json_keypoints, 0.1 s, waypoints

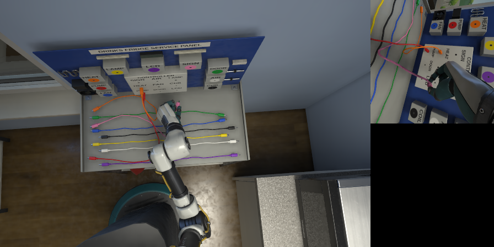R 494 -338 162, 44 -59 -68, 77 64 -5, 0, tips 12 37 123, 20 57 125, 7 45 63, -10 43 56, -22 42 51. Base. Camera 236 -290 1270, 17 -6 -98, -32 -95 0
{"arm": {"points": [440.7, -267.3, 243.7, 485.9, -344.4, 163.0, 501.3, -331.6, 161.9], "thumb": [11.7, 36.5, 123.0], "index": [19.6, 56.9, 124.8], "middle": [6.6, 44.9, 62.8], "ring": [-10.0, 42.8, 55.8], "little": [-21.8, 41.9, 51.1]}, "base": [0.0, 0.0, 0.000]}

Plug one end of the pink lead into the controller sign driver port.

{"arm": {"points": [453.5, -218.6, 282.1, 520.9, -275.8, 200.4, 531.2, -258.7, 199.3], "thumb": [18.8, 58.6, 114.1], "index": [20.2, 34.8, 114.3], "middle": [6.5, 44.0, 63.2], "ring": [-10.5, 42.0, 56.4], "little": [-21.3, 41.1, 51.5]}, "base": [-0.3, 0.3, 0.001]}
